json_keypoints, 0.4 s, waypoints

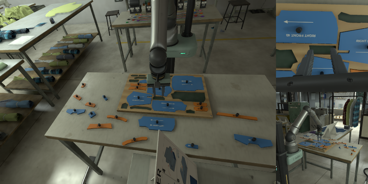R 582 -29 67, 0 0 -100, 11 -99 0, 33. Base. Camera 1103 19 616, -68 -21 -71, -18 98 -12
{"arm": {"points": [582.6, -29.2, 187.3, 579.4, -3.0, 67.3, 585.3, -55.6, 67.4]}, "base": [0.0, 0.0, 0.000]}

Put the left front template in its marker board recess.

{"arm": {"points": [693.4, -28.3, 182.5, 674.4, -8.9, 62.6, 711.7, -46.5, 62.4]}, "base": [0.0, 0.4, 0.000]}
